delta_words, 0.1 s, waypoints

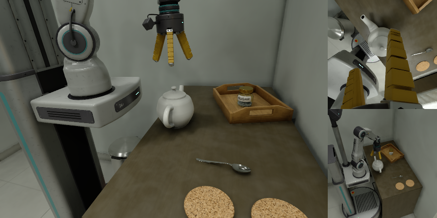R 20 111 639, 0 100 0, 82 0 -57, 101. Camera 346, -3 40 91, 100 8 0

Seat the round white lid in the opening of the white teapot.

done
